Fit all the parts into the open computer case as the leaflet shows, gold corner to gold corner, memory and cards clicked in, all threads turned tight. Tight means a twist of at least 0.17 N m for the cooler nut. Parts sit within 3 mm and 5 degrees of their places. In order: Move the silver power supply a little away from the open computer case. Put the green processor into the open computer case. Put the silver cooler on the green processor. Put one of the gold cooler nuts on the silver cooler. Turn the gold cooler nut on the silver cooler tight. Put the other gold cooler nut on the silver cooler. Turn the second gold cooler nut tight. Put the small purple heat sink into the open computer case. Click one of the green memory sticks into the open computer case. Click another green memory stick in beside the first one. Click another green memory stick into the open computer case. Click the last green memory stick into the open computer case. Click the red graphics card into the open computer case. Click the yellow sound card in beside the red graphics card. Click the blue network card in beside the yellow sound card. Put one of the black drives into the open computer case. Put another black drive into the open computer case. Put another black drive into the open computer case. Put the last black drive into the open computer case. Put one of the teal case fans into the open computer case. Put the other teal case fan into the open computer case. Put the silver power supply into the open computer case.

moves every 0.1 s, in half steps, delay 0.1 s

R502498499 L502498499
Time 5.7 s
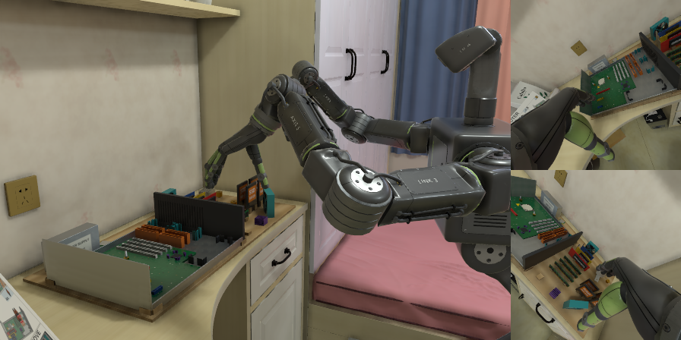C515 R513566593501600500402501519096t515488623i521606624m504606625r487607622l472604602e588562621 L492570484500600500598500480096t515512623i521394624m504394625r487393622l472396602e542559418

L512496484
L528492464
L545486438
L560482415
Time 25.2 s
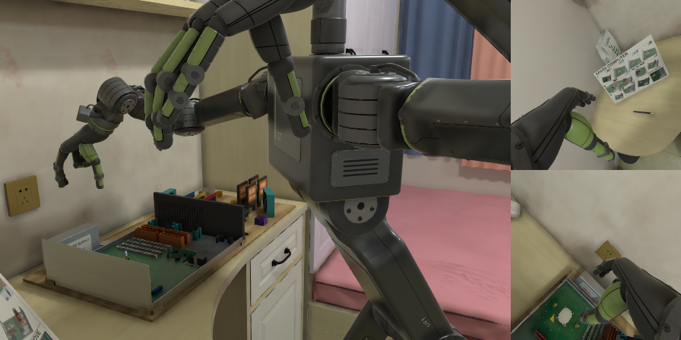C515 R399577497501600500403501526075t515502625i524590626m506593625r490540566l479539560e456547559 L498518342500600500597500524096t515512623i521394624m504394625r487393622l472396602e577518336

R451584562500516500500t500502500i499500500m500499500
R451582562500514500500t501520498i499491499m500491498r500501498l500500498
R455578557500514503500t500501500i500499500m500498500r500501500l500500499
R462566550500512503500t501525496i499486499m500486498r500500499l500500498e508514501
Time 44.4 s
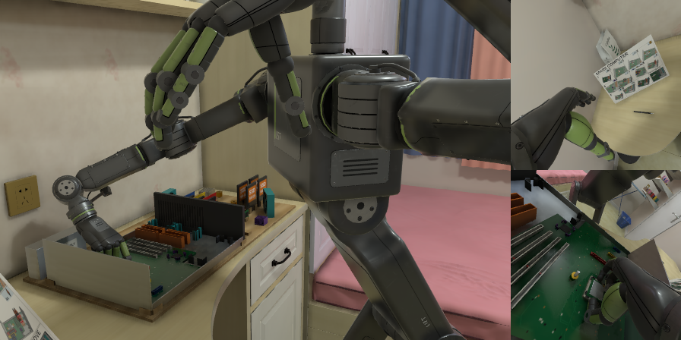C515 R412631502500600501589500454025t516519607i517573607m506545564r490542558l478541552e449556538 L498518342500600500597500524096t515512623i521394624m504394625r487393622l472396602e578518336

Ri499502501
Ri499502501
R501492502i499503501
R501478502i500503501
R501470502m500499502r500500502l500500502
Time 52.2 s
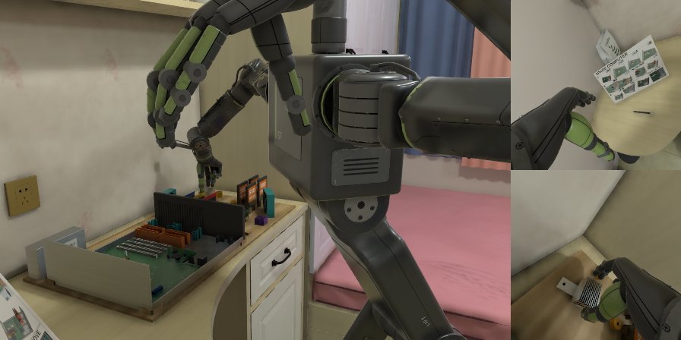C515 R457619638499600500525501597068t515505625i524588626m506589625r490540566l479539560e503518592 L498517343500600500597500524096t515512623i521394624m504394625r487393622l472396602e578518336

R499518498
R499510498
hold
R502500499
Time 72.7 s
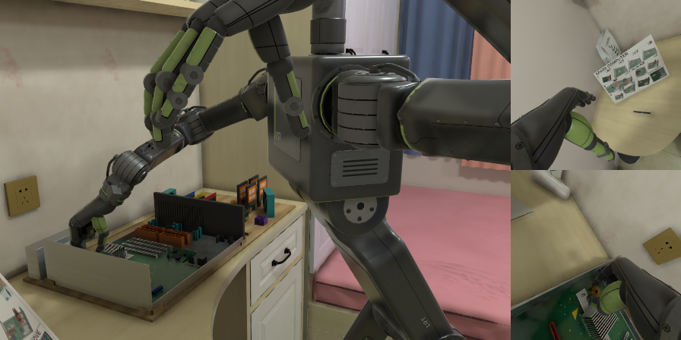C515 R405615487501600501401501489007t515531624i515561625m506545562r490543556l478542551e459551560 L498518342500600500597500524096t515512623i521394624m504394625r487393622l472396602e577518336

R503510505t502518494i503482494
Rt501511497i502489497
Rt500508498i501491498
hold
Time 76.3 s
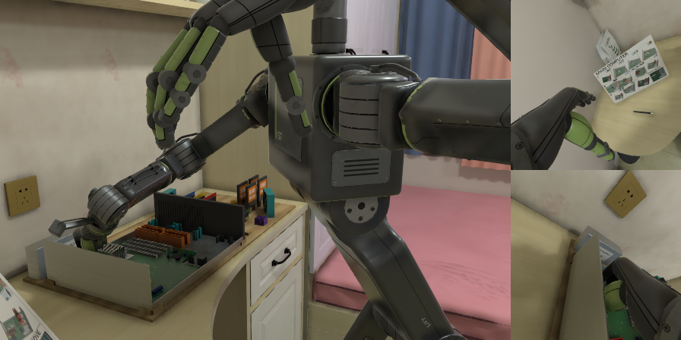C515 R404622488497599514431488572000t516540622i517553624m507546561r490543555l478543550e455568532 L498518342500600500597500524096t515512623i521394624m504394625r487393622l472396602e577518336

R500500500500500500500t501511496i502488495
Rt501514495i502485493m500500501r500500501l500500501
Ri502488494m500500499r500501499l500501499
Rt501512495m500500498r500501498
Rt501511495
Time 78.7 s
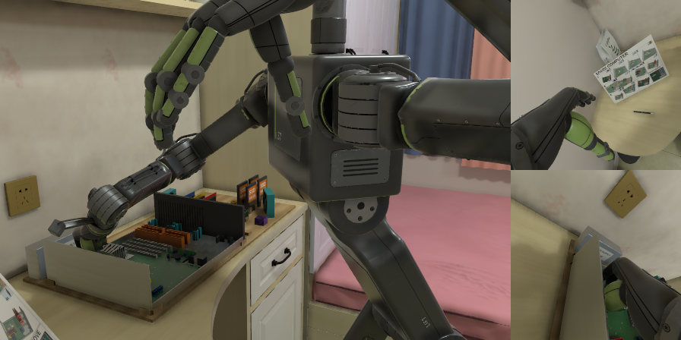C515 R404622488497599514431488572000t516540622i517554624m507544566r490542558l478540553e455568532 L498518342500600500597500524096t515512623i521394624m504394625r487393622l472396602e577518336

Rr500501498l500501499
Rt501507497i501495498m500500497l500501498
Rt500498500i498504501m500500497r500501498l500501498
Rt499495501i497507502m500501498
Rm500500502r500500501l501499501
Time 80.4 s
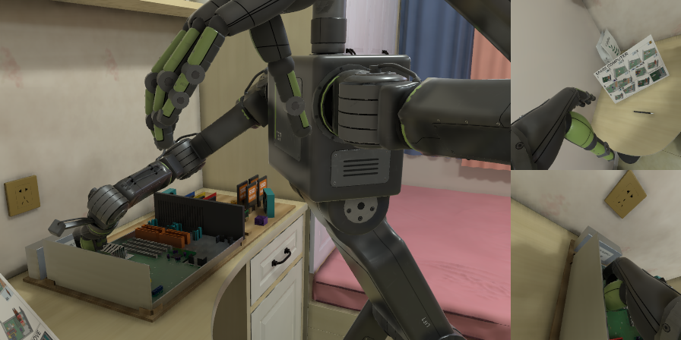C515 R404622488497599514431488572000t516541622i519552622m506545565r490542558l479541553e455568532 L498518342500600500597500524096t515512623i521394624m504394625r487393622l472396602e577518336

Rt500502499i499501501m500500497
Rt499495501i498508503m500501498r500501498l500501498
Rm500500501r499500500l500500501
Rt500497501i499504501m500499504r500499502l500499502
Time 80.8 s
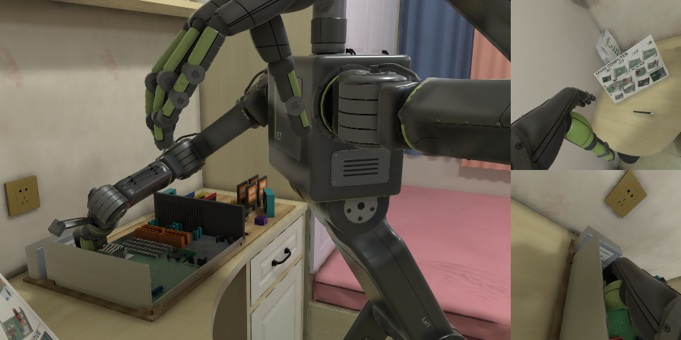C515 R404622488497599513431488572000t516541622i518554624m506545562r490543556l478542551e455568532 L498518342500600500597500524096t515512623i521394624m504394625r487393622l472396602e577518336

Rt500504499i501495498m500500502r500499502l500499501
Rt500504500i500496499m500500503r500500502l500500501
R501498502t500498501i500503501m500500504r500500502l500500503
R501474502t499493502i498511503r500498507l501499504
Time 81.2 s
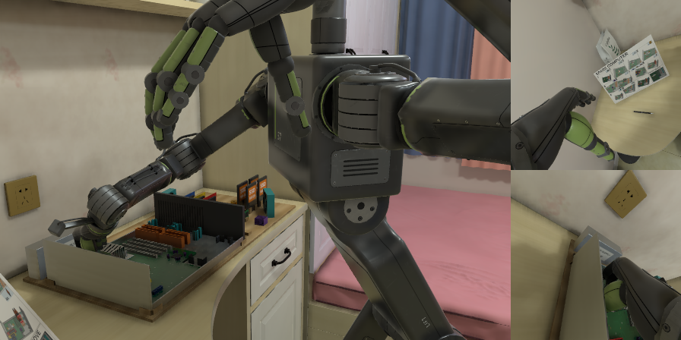C515 R404622488497599514431488572000t516541622i517555624m507544566r490542558l478541552e455568532 L498518342500600500597500524096t515512623i521394624m504394625r487393622l472396602e577518336

R500446503500498500500t499492502i498510502m500499507r500499504l501498506
R502442506496474498500i499506501l501498504
R504458512493444497500r500500502
R504470516492428496500m500500502r500499503l500500501e516458594
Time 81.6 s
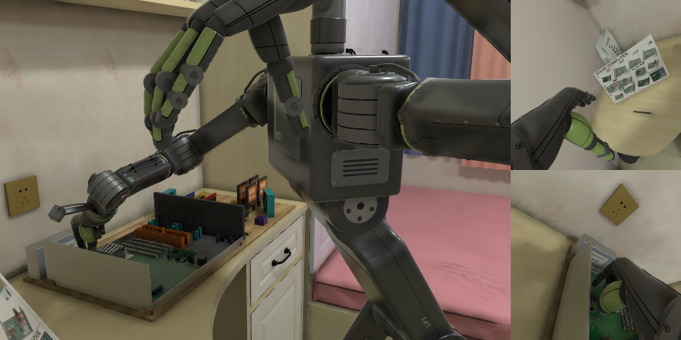C515 R404614488497599512426489566006t515534624i516565626m507543572r490541563l479539558e454565536 L498518342500600501597500524096t515512623i521394624m504394625r487393622l472396602e577518336

R505476514493422493500l500500501e522452595
R504478512493422493500e529452588
R504480512493424493500e533452580
R501480512493434493500e528454563
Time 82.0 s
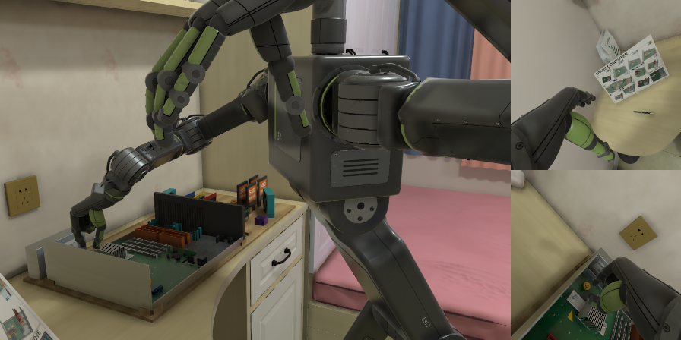C515 R405608491496600505401496515007t515533624i516566627m507543574r490540566l478539559e459555557 L498518342500600500597500524096t515512623i521394624m504394625r487393622l472396602e577518336

R500482510495444493500
R500488507497460495500
R501492504498476497500
R501496504499488498500
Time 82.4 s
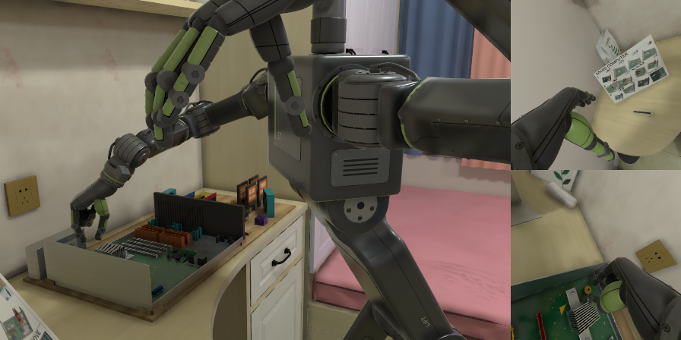C515 R405605492500600501404500473007t515533624i516566627m507543574r490540566l478539559e463547567 L498518342500600500597500524096t515512623i521394624m504394625r487393622l472396602e578518336

hold
R501498502
hold
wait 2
R498500501504482502500t500490500i499511500
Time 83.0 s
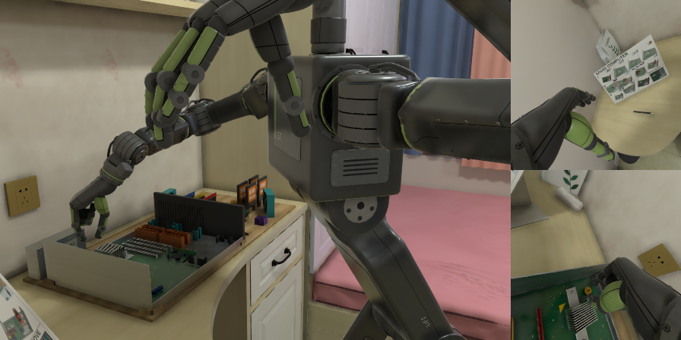C515 R405604493501600500405501468007t515533624i516566627m507543574r490540566l478539559e464546568 L498518342500600500597500524096t515512623i521394624m504394625r487393622l472396602e578518336

R495498503511464505500t500489500i499512500
R490496507513446508500
R487498507515434511500i500503500
R487500507515428514500i500499500
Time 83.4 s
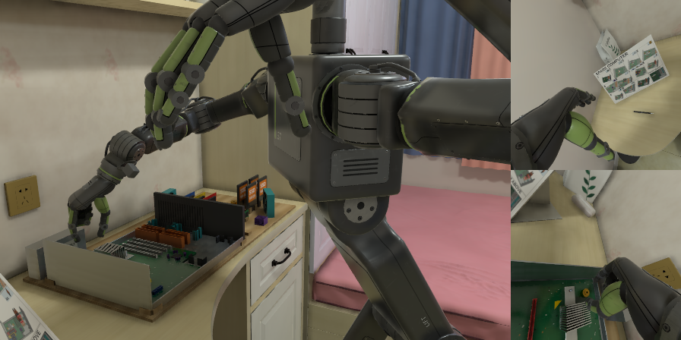C515 R403604494495600508420501440023t515523624i515577627m507543574r490540566l478539559e464543569 L498518342500600500597500524096t515512623i521394624m504394625r487393622l472396602e578518336

R489500508513426518500i500497499
R490502510511428519500
R491508509508430519500i500498499
R490514510506434518500i500499500
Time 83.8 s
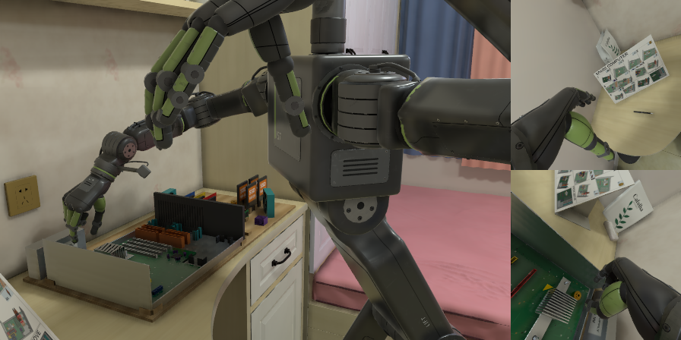C515 R400605495477597510463500407022t515522624i515575626m507543574r490540566l478539559e464541570 L498518342500600500597500524096t515512623i521394624m504394625r487393622l472396602e578518336

R491522511503436518500i500499500
R491528509500440517500i500499500
R493538507499446516500i500499500
R495538506499460513500i500499500
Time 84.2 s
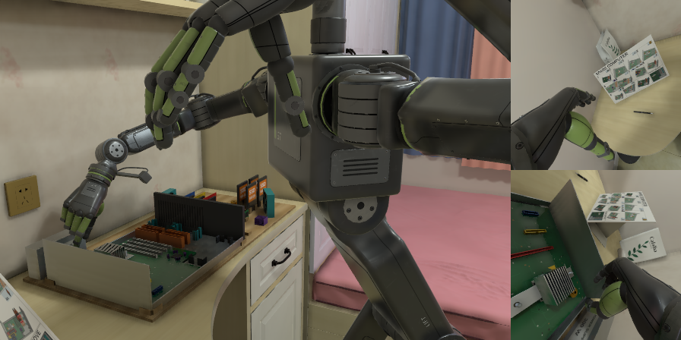C515 R397611496463593497508500400022t515522624i515574626m507543574r490540566l478539559e464545568 L498518342500600500597500524096t515512623i521394624m504394625r487393622l472396602e578518336

R498534504499478508500i500499500
R500522503500490503500i500499500
Ri500499500
hold
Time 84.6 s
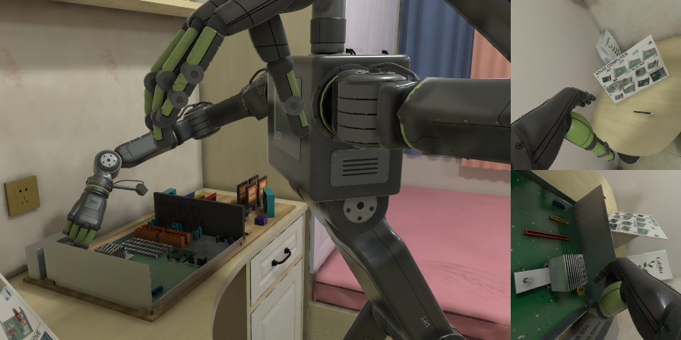C515 R396617497460591490523500403021t515522624i515573626m507543574r490540566l478539559e463549566 L498518342500600500597500524096t515512623i521394624m504394625r487393622l472396602e578518336

R503498500
hold
hold
R504518502e499502498
R504536502500500503500e501512494
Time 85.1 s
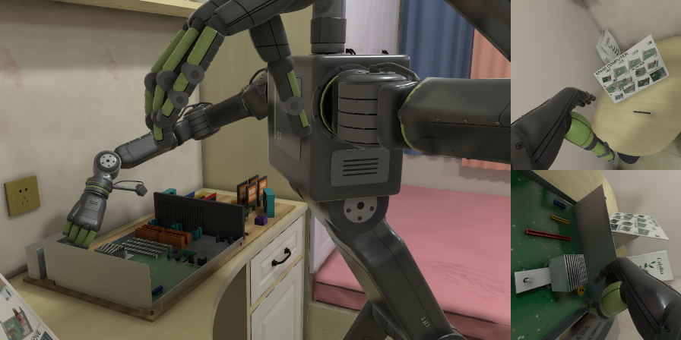C515 R396617497460591490523500403021t515522624i515572626m507543574r490540566l478539559e463549566 L498518342500600500597500524096t515512623i521394624m504394625r487393622l472396602e578518336

R503538500e500518490
R503532500
R501524502
R501518502
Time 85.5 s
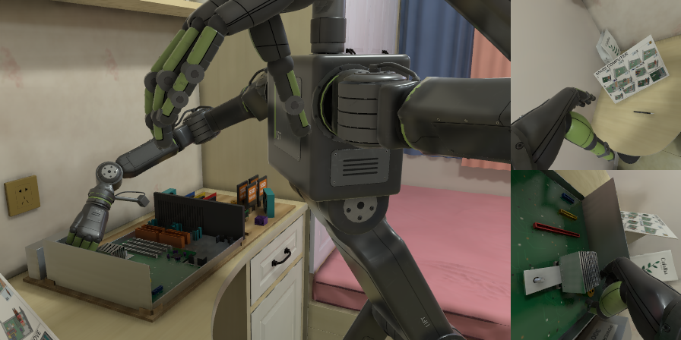C515 R397625497459591490523500403021t515522624i515572626m507543574r490540566l478539559e463552564 L498518342500600500597500524096t515512623i521394624m504394625r487393622l472396602e578518336

hold
hold
hold
Rt500504500i500494500
hold
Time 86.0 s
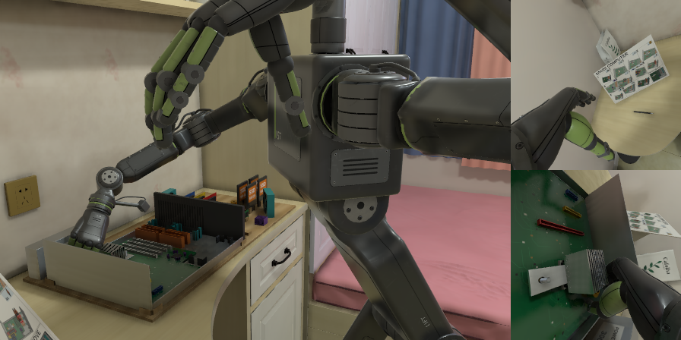C515 R397628497459591490523500403021t515522624i515572626m507543574r490540566l478539559e463553563 L498518342500600500597500524096t515512623i521394624m504394625r487393622l472396602e578518336

Rt500504500i500494500
Rt500504500i500494500
Ri500494500
Rt500504500i500493500
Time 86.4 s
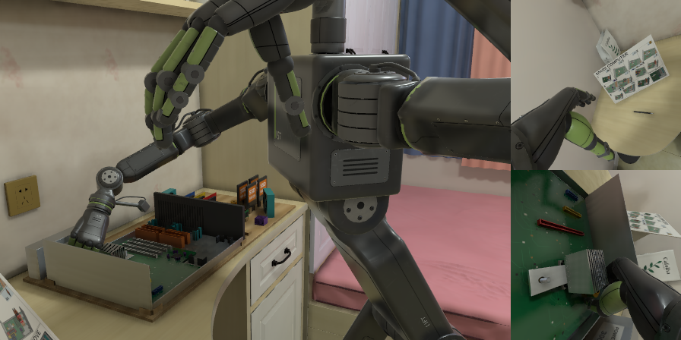C515 R397628497459591490523500403012t515527624i515565626m507543574r490540566l478539559e463553563 L498518342500600500597500524096t515512623i521394624m504394625r487393622l472396602e578518336

Rt500499500i500497499
Rt501508498i502491497m500500499r500500499l501500499
R501500502t502517495i503484494m500500497r500500497l501500497
Rt502523492i503480492
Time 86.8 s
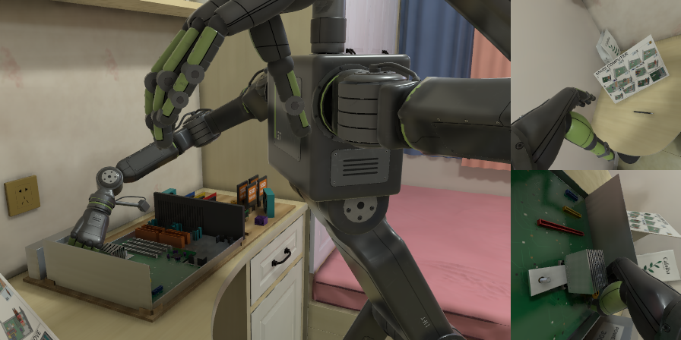C515 R397628497459591490523500403011t515526624i515561625m507543574r490540566l479539559e463553563 L498518342500600500597500524096t515512623i521394624m504394625r487393622l472396602e578518336

Rt502522493m500500497r500500497
Rm500500497r500500497l501500497
R501488502i504480492m500500497
R501472502m500500497r500500497
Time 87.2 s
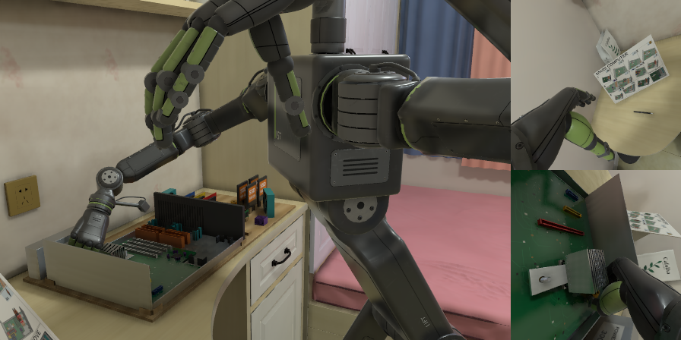C515 R396628497459591490523500403009t515528624i515561625m507544571r490540562l479539556e463553563 L498518342500600500597500524096t515512623i521394624m504394625r487393622l472396602e578518336

R501460502m500500497r500500497l500500498
R503458500
R506448501500500497500t504521493m500500497r500501498l500501498
R513428501501502492500
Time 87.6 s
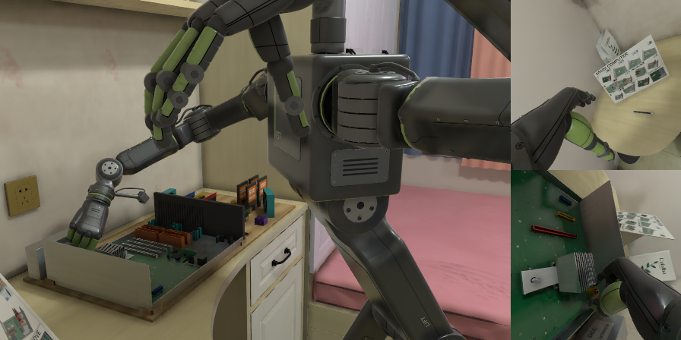C515 R397620497460591490523500403009t514529624i518561625m507544567r490540558l479539553e464548566 L498518342500600500597500524096t515512623i521394624m504394625r487393622l472396602e578518336

R536424499506506474500m500500497r499501499l500501499e493454515
R570440494510512449500e491456509
R591462494510518431500m500501498r500501499l500501499e489474498
R600486495511520426500e490492493
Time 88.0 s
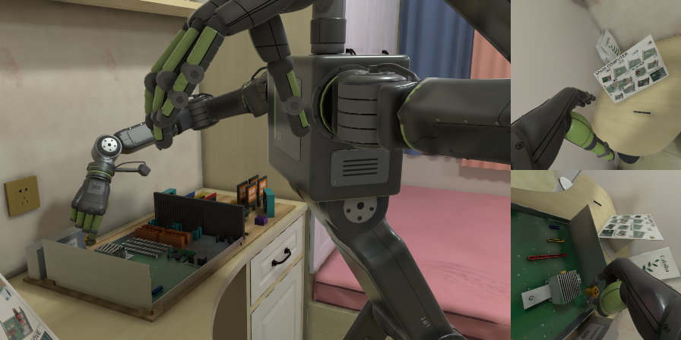C515 R408606496485599497517500401009t515529624i518561625m507544564r490541557l479540552e462540569 L498518342500600500597500524096t515512623i521394624m504394625r487393622l472396602e578518336

R601510497507518424500e493508490
R601532497504518423500t504521493r499501499l500501500
R599546498502518424500
R598552499499518427500
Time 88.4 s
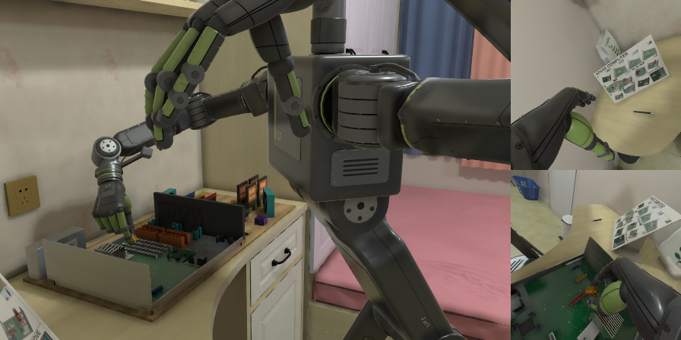C515 R433610495542591500502500400009t515529624i518561625m507545563r490542556l478542551e462545566 L498518342500600500597500524096t515512623i521394624m504394625r487393622l472396602e578518336

R589552500497516434500
R576546500496514446500t505521493r500501499
R553538499498510462500
R526532501e501520487
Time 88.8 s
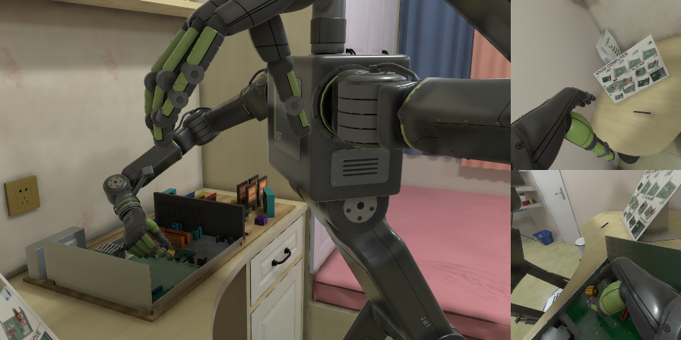C515 R450618495575566493491499400009t515529624i518561625m507545563r490542556l478542551e464553564 L498518342500600500597500524096t515512623i521394624m504394625r487393622l472396602e578518336

R506522501e496508491
R498508501500500500500e497502495
hold
hold
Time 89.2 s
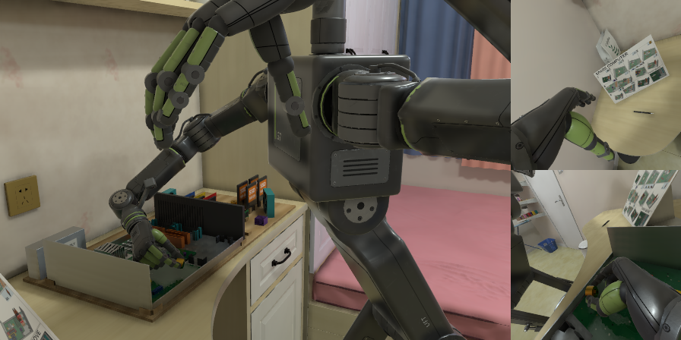C515 R454623495580559491489500401009t517529624i518561625m507545563r490543556l478542551e464556562 L498518342500600500597500524096t515512623i521394624m504394625r487393622l472396602e578518336

hold
R500504503
R497510502
R498512501498500501500
R501510502
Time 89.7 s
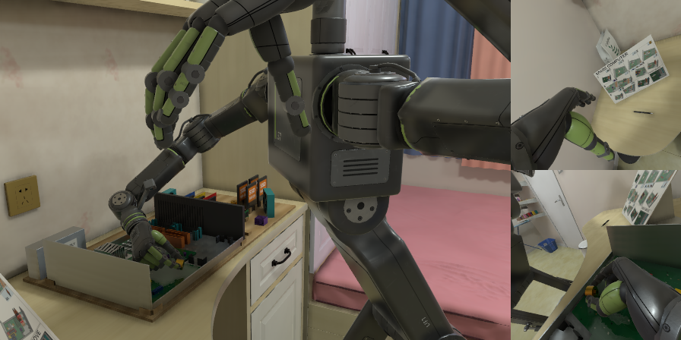C515 R453624495580559491489500401009t517529624i518561625m507545563r490543556l478542551e463557561 L498518342500600500597500524096t515512623i521394624m504394625r487393622l472396602e578518336

R501508502
R501506502
hold
R501500502
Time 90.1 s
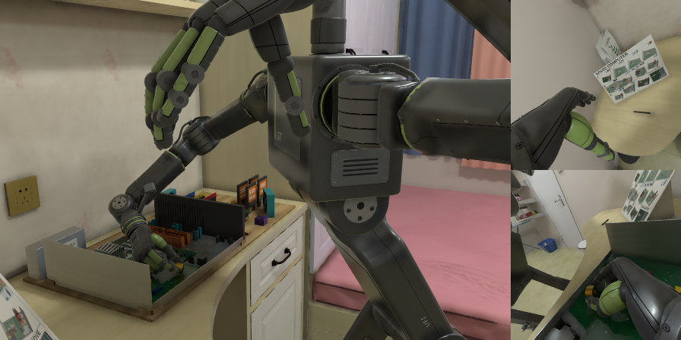C515 R453627495580559491489499401009t517529624i518561625m507545563r490543556l478542551e464558561 L498518342500600500597500524096t515512623i521394624m504394625r487393622l472396602e578518336

hold
hold
Rt503516495i501485495
Rt501506499i500495499
Rt500499500i500501500
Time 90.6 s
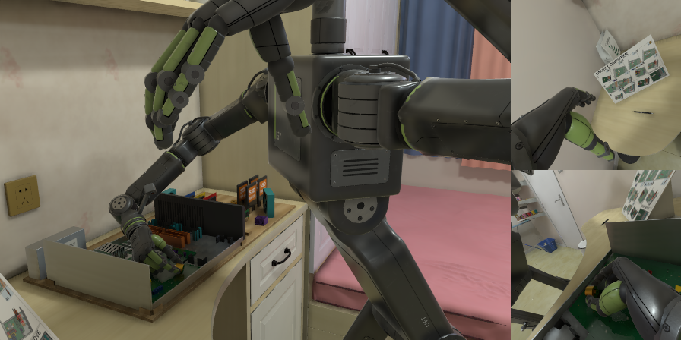C515 R453627495580560491489499401010t517528624i517562626m507545563r490543556l478542551e464558560 L498518342500600500597500524096t515512623i521394624m504394625r487393622l472396602e578518336

Rt499497500i500503500
Rt500495500i501504500
Rt499492500i499510500m500499505r500498504l501498503
Rt499495500i498508499m500498507r500499504l500499503
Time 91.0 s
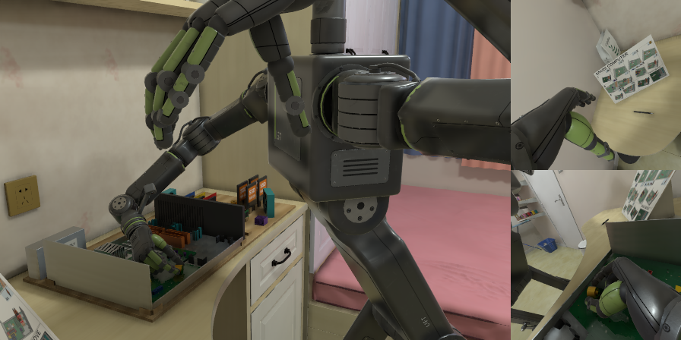C515 R453627495580560491489499401016t516524624i518565626m507545563r490543556l478542551e464558560 L498518342500600500597500524096t515512623i521394624m504394625r487393622l472396602e578518336

Rt499498500m500498508r500498507l501498505
Rt499501500m499500506l500499503
Ri499500500m499501504r500500504
Rm500501503r500500502l500500502
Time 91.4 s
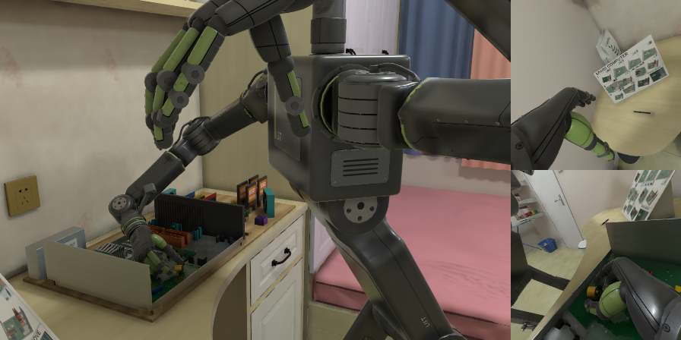C515 R453627495580560491489499401021t515521624i515572625m506543572r490540563l478540556e464558560 L498518342500600500597500524096t515512623i521394624m504394625r487393622l472396602e578518336

R503498500501500502500r500500502
R503498500502500506500r500500502
R503496500501500519500r500500502l501500502
R506492501503500532500
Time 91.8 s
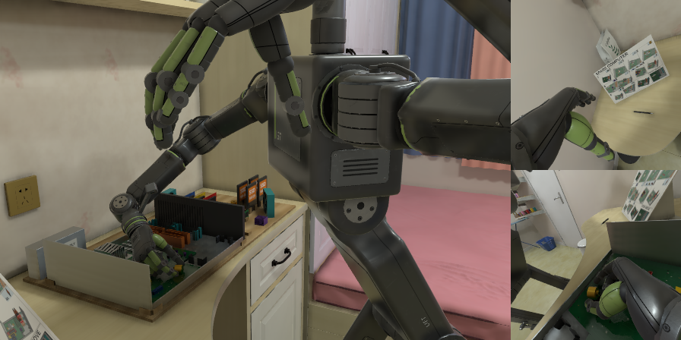C515 R453627495577563491489500401021t515522624i515572625m507543574r490541565l478540558e464557561 L498518342500600500597500524096t515512623i521394624m504394625r487393622l472396602e578518336

R510492500506500550500
R513492501507502564500
R514492502508500566500
R513494501507500561500e529452541
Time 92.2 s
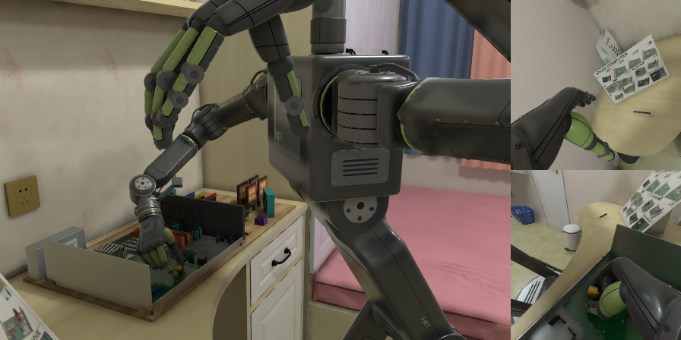C515 R454626495541591496489501401021t515522624i515572625m507543574r490541566l479540559e472547574 L498518342500600500597500524096t515512623i521394624m504394625r487393622l472396602e577518336

R512496499505500558500e522456531
R510498497505500551500e521474522
R509498499504500544500
R507500500504500539500
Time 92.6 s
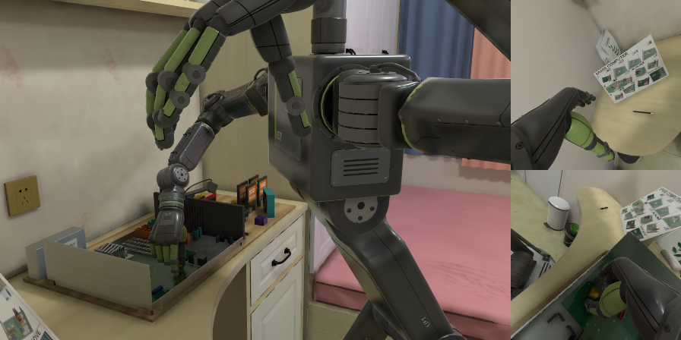C515 R455626495507600499488500401021t515522624i515572625m507543574r490541566l479540559e475541579 L498518342500600500597500524096t515512623i521394624m504394625r487393622l472396602e578518336

R507502500505500538500e532516514
R507502500506500540500
R507502503506500543500e543530511
R506502501504500544500
